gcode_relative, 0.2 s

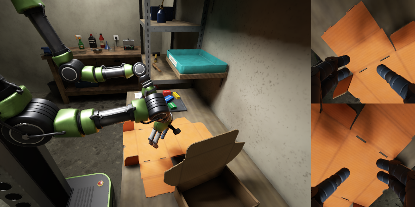R 573 -115 102, -12 4 -99, -73 -68 6, 44, tips 0 -31 146, 12 30 147, -12 30 147. L 554 136 102, -11 -7 -99, 78 -63 -5, 44, tips 0 31 145, 12 -30 147, -12 -30 147. Base. Camera 470 -558 599, 16 82 -55, 98 -18 1

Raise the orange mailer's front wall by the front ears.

T1 G91 G1 X-34.3 Y-3.3 Z-0.2 A-1.3 B-4.4 C11.9 S44.1
T2 G91 G1 X-34.6 Y-5.1 Z-0.1 A2.1 B-3.9 C-10.9 S43.9
